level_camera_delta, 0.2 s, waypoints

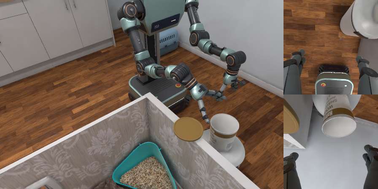R 283 638 580, 64 56 -52, 61 4 79, 126, tips 0 -89 136, 12 88 138, -12 88 138. L 435 767 825, 0 100 0, -83 0 -55, 126, tips 0 75 145, 12 -74 147, -12 -74 147. Camera 1277, -6 66 75, 100 9 0

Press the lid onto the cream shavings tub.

R450500480512502513500t500500500i500500500m500500500 L500501500
